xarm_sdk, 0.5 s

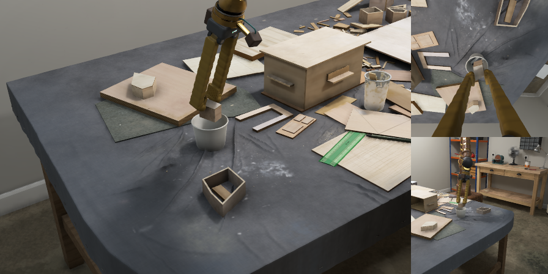R 564 -636 898, 9 -31 -95, 97 26 0, 32. Camera 1155 338 1470, -44 -74 -51, -84 54 -5
arm.set_servo_cartesian([563.8, -636.2, 897.6, 179.8, 19.0, 104.9])
arm.set_gripper_position(192)

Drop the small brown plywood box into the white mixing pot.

arm.set_servo_cartesian([560.2, -642.7, 890.7, 179.9, 19.5, 105.9])
arm.set_gripper_position(118)
